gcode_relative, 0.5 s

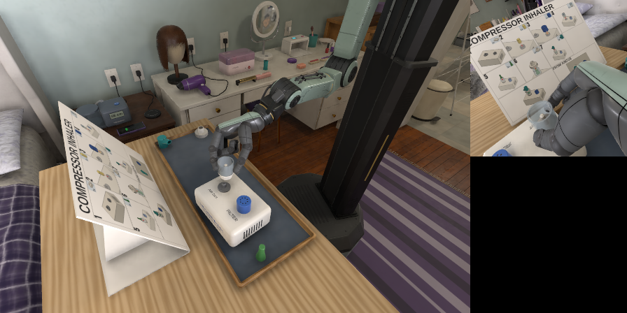R 595 348 133, 33 73 -59, 91 -42 -3, 20, tips 20 28 148, 22 82 150, 8 54 76, -13 52 68. Camera 659 808 574, -14 -74 -66, -98 19 0

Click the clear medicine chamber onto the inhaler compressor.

G91 G1 X7.4 Y16.2 Z-3.7 A0.4 B0.3 C0.0 S5.1
M100 (thumb) 1.2 1.0 0.1
M100 (index) -0.3 -0.1 -0.2
